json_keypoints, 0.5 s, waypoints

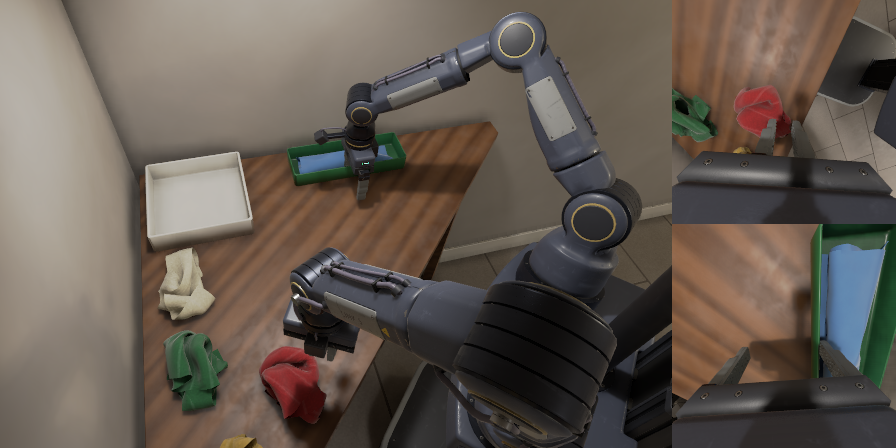R 560 -219 46, 0 0 -100, 71 -71 0, 100. L 382 234 132, 0 -1 -100, -97 -26 1, 22. Base. Camera 223 521 889, 28 -55 -78, -86 -50 4
{"right": {"points": [559.6, -218.6, 166.0, 517.6, -176.4, 45.9, 602.3, -261.0, 46.2]}, "left": {"points": [382.5, 234.7, 252.1, 361.7, 228.7, 132.2, 402.2, 239.5, 132.0]}, "base": [0.0, 0.0, 0.000]}

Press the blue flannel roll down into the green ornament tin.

{"right": {"points": [569.1, -228.9, 158.9, 527.3, -186.7, 38.7, 611.9, -271.3, 39.1]}, "left": {"points": [382.3, 235.0, 252.2, 361.5, 228.9, 132.3, 402.0, 239.7, 132.1]}, "base": [0.1, 0.2, 0.000]}
